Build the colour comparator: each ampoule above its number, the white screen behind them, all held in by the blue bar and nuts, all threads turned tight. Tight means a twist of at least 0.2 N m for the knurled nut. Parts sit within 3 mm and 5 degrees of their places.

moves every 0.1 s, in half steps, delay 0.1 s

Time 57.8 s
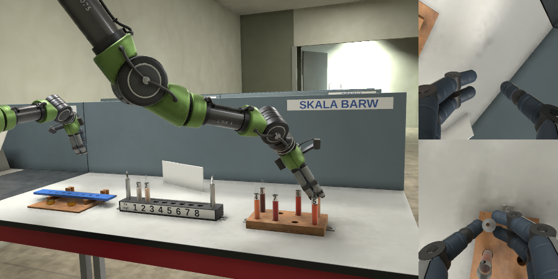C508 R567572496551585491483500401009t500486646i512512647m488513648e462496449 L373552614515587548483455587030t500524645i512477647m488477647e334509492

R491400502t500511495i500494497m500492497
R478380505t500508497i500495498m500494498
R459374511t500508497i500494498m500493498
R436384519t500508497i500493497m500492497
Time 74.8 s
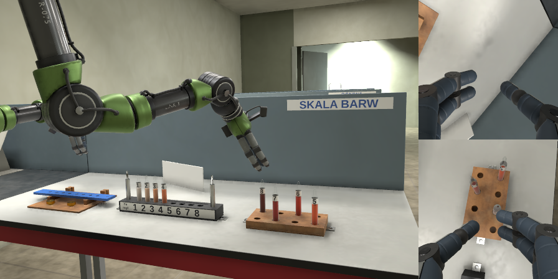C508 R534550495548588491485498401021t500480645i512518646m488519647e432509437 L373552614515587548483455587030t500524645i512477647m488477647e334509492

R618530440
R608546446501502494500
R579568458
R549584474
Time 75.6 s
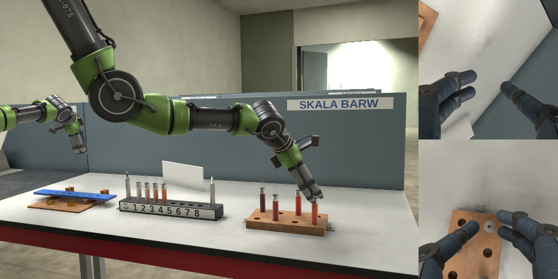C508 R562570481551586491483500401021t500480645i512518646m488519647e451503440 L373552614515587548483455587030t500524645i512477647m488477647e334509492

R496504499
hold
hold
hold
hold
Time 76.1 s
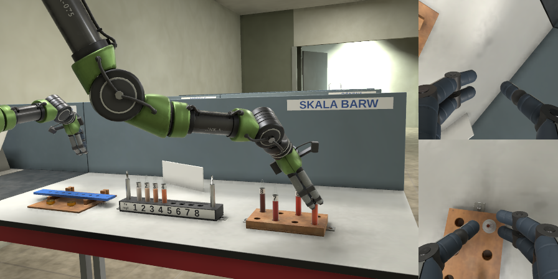C508 R562572481551585491483500401021t500480645i512518646m488519647e452503440 L373552614515587548483455587030t500524645i512477647m488477647e334509492

R498498502
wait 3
R496500499t500503500i500496500m500495499
R496502499t500504500i500495500m500494499
hold
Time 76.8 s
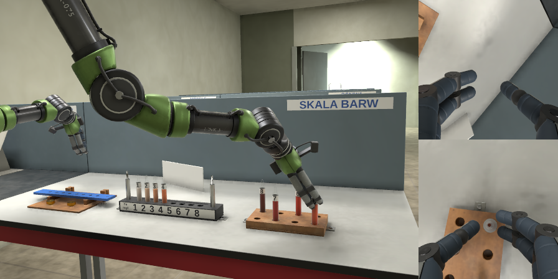C508 R562572482551585491483500401019t500481645i512517646m488517647e452503440 L373552614515587548483455587030t500524645i512477647m488477647e334509492

Rt500504500i500495500m500495500
R498496500t500504500i500495500m500496500
R498488500t500504500i500495500m500496500
R498464500t500499500i500499500m500500501
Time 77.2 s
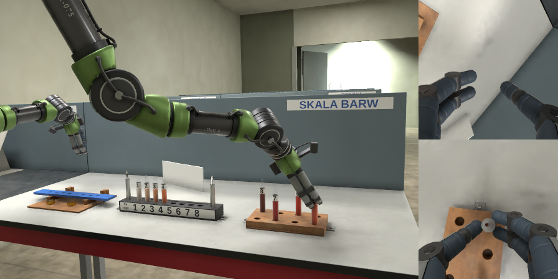C508 R562573482551585491483500401010t500485645i512512647m488512647e452503440 L373552614515587548483455587030t500524645i512477647m488477647e334509492

R496436499t500504498i500497498m500498499
R487406505t500508496i500494497m500495497
R473388512t500511495i500492496m500492496
R450388522498500500500t500506498i500495498m500496499
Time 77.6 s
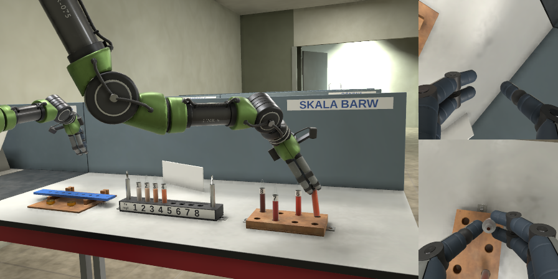C508 R561561482551585491483500401007t500487644i512512646m488510646e449504440 L373552614515587548483455587030t500524645i512477647m488477647e334509492

R429396531t500506498i500494498m500496499
R411416541498498502500t500507498i500493498
R399434549499498504500t500508497i500492497m500495498
R390452553499496504500
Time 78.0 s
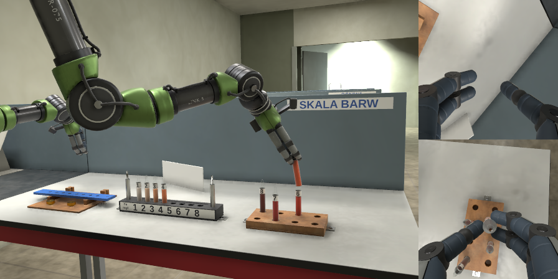C508 R548544488551585491484499401007t500487644i512512646m488510646e441507439 L373552614515587548483455587030t500524645i512477647m488477647e334509492

R385464554499496504500t500508497i500491497m500494498
R381476555499496504500
R381482557499496506500
R381490557497496505500
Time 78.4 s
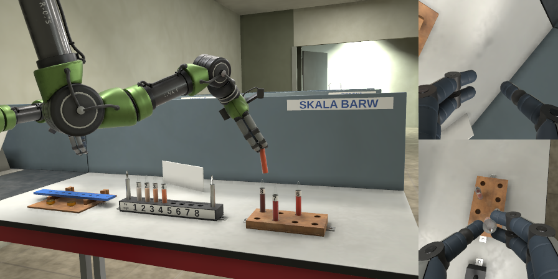C508 R528538498549586492486498401006t500487644i512511647m488510646e431509437 L373552614515587548483455587030t500524645i512477647m488477647e334509492

R381494557497496505500
R381500555497496505500
R381504555499496506500
R381510555499496506500
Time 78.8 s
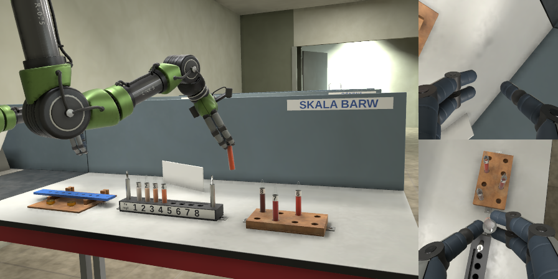C508 R507537509547588491488496401006t500487644i512511647m488510646e423510435 L373552614515587548483455587030t500524645i512477647m488477647e334509492

R381516555499496504500
R383524556499496504500
R385534554499496504500
R392550552499496504500
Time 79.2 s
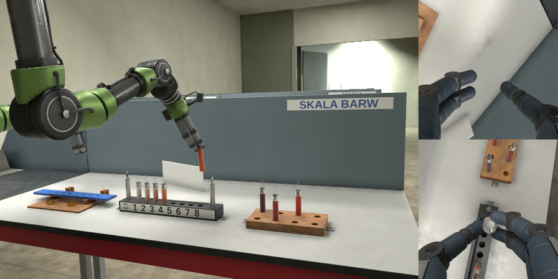C508 R487541519545589491491495401006t500487644i512511647m488510646e419511433 L373552614515587548483455587030t500524645i512477647m488477647e334509492

R402566546499496504500
R420582535
R441592526
R466586513
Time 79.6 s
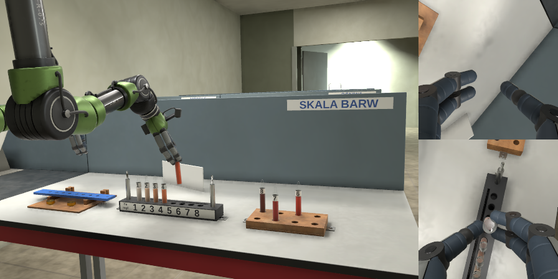C508 R470553527544589491492494400006t500487644i512511647m488510646e418511433 L373553614515587548483455587030t500524645i512477647m488477647e334509492

R485568505
R494540501
R498518500
Ri500491496m500495498
